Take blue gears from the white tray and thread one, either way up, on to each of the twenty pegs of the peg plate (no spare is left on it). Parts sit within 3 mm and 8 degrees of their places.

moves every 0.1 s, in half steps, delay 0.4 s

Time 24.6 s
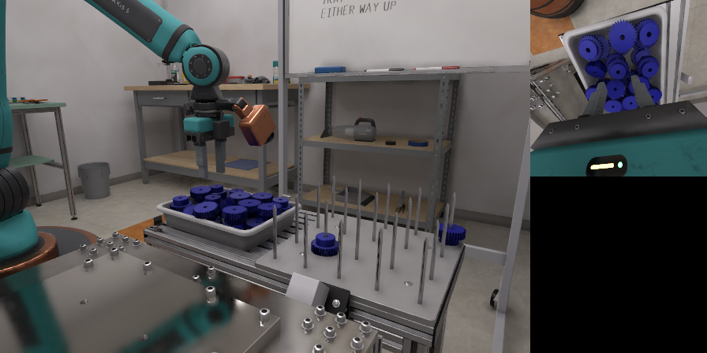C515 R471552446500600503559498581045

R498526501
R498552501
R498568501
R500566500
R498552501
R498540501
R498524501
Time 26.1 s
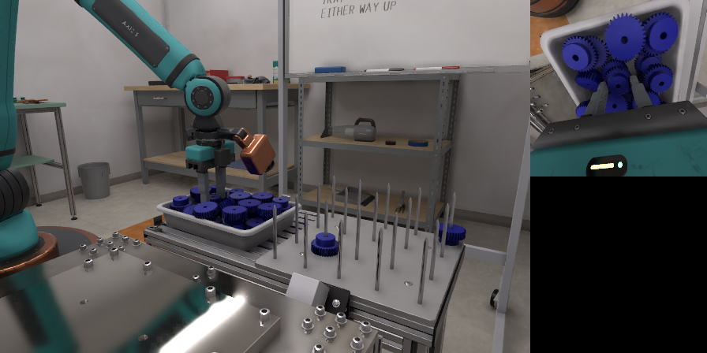C515 R471567446499600503559498581035

R500458500
R500432500
R502414499
R510414493
R517428490
R516452491
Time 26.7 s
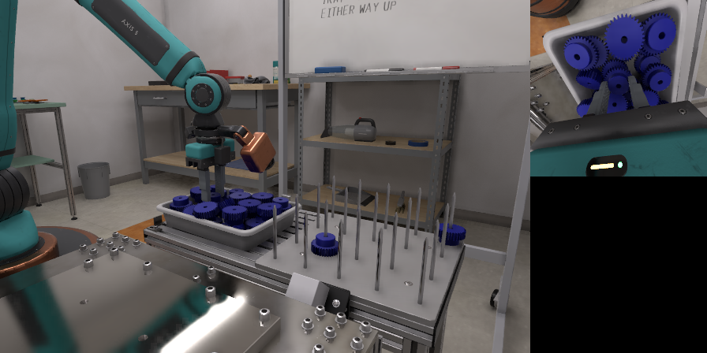C515 R471565446499600503559498581035

R509476496
hold
hold
hold
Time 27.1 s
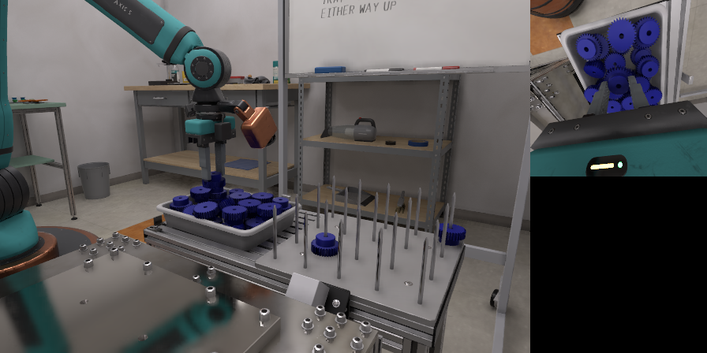C515 R472552445499600503559498581035

R522484489
R546472475
R580466460
R603470447
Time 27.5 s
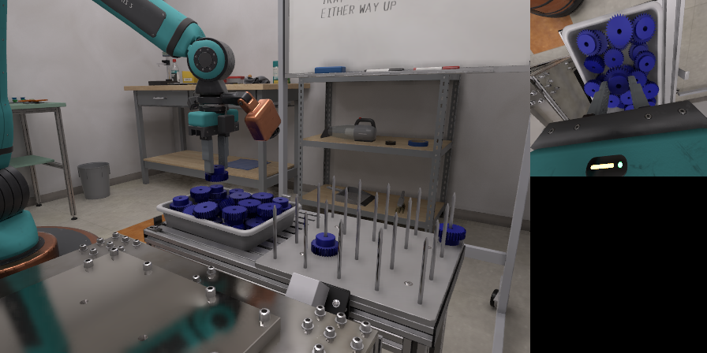C515 R474549445499600503559498581035

R616478442497500500500
R623486437
R624492438
R626496437
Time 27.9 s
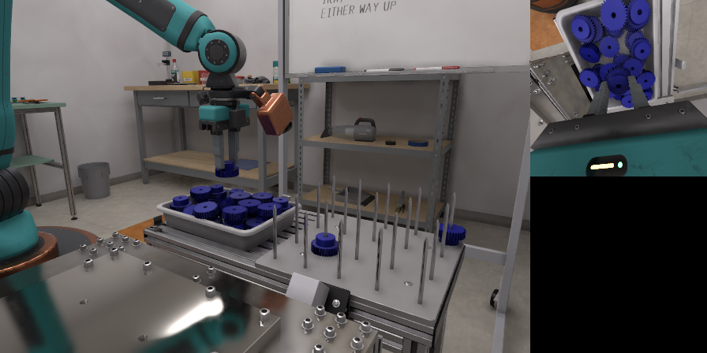C515 R482545441499600503559498581035

R626498437
R624500436
R623500437499500498500
R624500438
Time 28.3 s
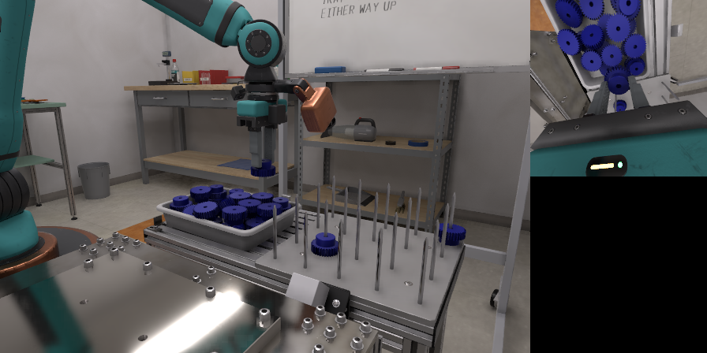C515 R502543431499600502559499581035

R623500437498500497500
R625500436
R625498436
R625498437
